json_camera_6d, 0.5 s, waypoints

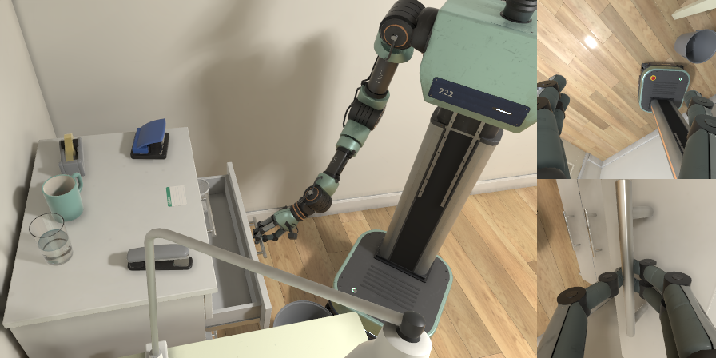R -32 192 1429, -79 56 27, -57 -48 -67, 0, tips 0 -5 144, 12 4 146, -12 4 146. L 665 206 869, -7 72 69, -85 -40 34, 126, tips 0 75 145, 12 -74 147, -12 -74 147. Camera 1155, 7 -72 -69
{"right": {"position": [-0.032, 0.192, 1.429], "rotation": [0.242, 0.679, -0.693, -0.569, -0.479, -0.668], "gripper": 0.000, "thumb": [0.000, -0.005, 0.144], "index": [0.012, 0.004, 0.146], "middle": [-0.012, 0.004, 0.146]}, "left": {"position": [0.665, 0.206, 0.869], "rotation": [-0.518, 0.563, -0.644, -0.853, -0.399, 0.337], "gripper": 0.126, "thumb": [0.000, 0.075, 0.145], "index": [0.012, -0.074, 0.147], "middle": [-0.012, -0.074, 0.147]}}

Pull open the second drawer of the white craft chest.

{"right": {"position": [0.053, 0.179, 1.447], "rotation": [0.240, 0.680, -0.693, -0.569, -0.480, -0.668], "gripper": 0.000, "thumb": [0.000, 0.018, 0.129], "index": [0.012, -0.016, 0.135], "middle": [-0.012, -0.015, 0.135]}, "left": {"position": [0.667, 0.206, 0.870], "rotation": [-0.517, 0.561, -0.646, -0.853, -0.400, 0.335], "gripper": 0.126, "thumb": [0.000, 0.075, 0.145], "index": [0.012, -0.074, 0.147], "middle": [-0.012, -0.074, 0.147]}}
